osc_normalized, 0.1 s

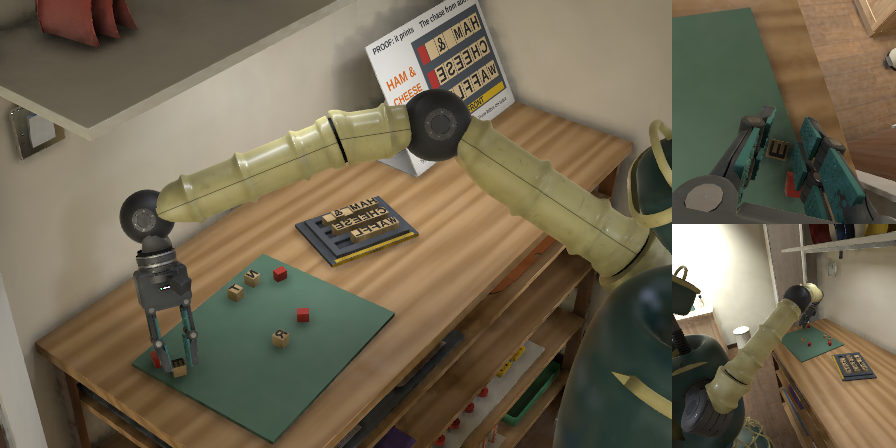R 770 253 57, -40 30 -87, 61 79 0, 30. Base. Camera -11 1078 1150, 41 -69 -60, -86 -51 0

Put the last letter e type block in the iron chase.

[0.000, 0.001, -0.006, 0.000, 0.000, 0.000, 0.46, 0.000, 0.000, 0.000]
